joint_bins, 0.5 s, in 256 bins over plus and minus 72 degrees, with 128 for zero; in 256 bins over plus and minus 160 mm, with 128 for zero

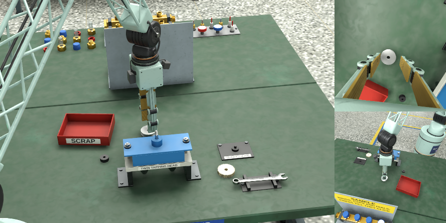R joints 72 47 101 0 32 43, 277 -752 63, 0 0 -100, -91 42 0, 65. Torso joints 156. Base. Camera -879 233 1137, 60 -56 -57, -70 -72 -3

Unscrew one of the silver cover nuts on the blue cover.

138 116 137 128 131 149 28 128 128 128 128
